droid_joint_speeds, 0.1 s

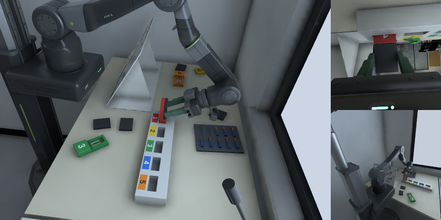R joints 2 78 56 -6 108 -6, 504 -104 92, -88 -8 -46, 9 -100 -1, 49. Torso joints 536. Base. Camera 593 -806 675, -11 76 -64, 98 19 5

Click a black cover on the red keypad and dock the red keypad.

[-0.01, 0.01, 0.00, 0.01, -0.01, 0.00, 0.64, -0.001, 0.000, 0.000, 0.00]
